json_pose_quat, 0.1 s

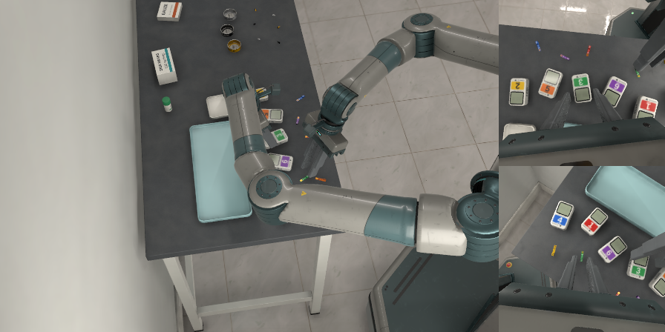R 539 175 43, 9 30 -95, 96 -29 0, 24. L 706 160 38, -13 -26 -96, -90 43 0, 57. Camera 39 890 1428, 39 -37 -84, -75 -66 -5
{"right": {"position": [0.539, 0.175, 0.043], "rotation": [0.092, -0.792, -0.590, -0.126], "gripper": 0.024}, "left": {"position": [0.706, 0.160, 0.038], "rotation": [0.125, 0.530, -0.835, 0.079], "gripper": 0.057}}

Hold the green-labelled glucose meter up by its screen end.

{"right": {"position": [0.540, 0.175, 0.043]}, "left": {"position": [0.706, 0.160, 0.021], "rotation": [0.124, 0.530, -0.835, 0.079]}}
